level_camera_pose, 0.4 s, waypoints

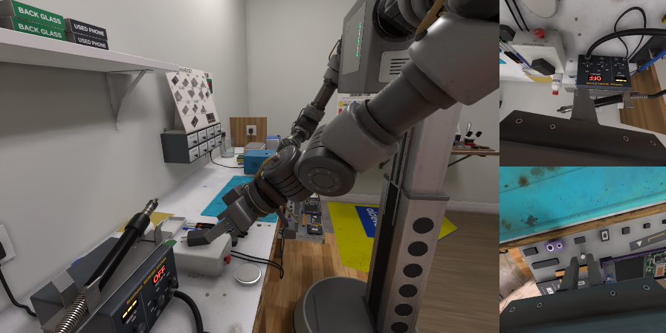R 188 478 873, 0 100 0, 24 0 97, 16. L -83 269 399, -73 66 17, -34 -13 -93, 0. Base. Camera 528, -1 30 95, 100 3 0
R547619468500600500524500597016 L479567350427566517466487407000 B500500500

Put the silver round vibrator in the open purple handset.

R547624468500600500524500597016
